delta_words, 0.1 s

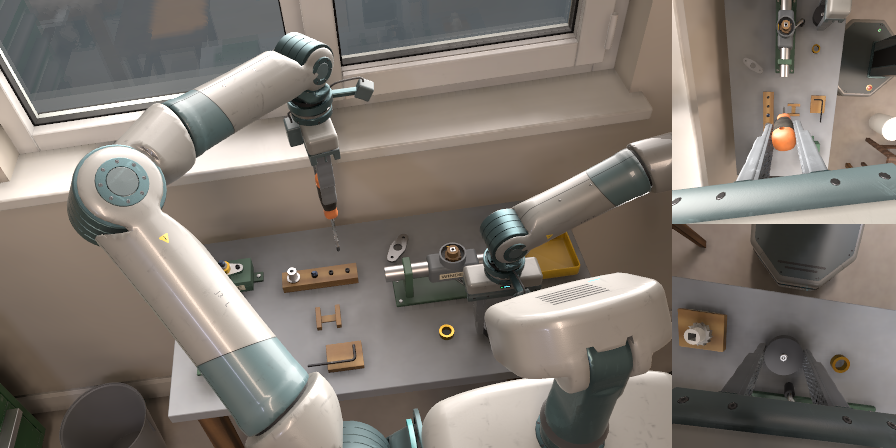R 181 1126 718, 0 100 -1, -100 0 -8, 57. L -111 818 813, 0 100 0, 25 0 -97, 31. Base. Camera 1151, -9 74 66, 99 11 0

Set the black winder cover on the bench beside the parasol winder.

R down 11 tipaway 0 close 6 L right 0 tipaway 0 close 9 B500500500
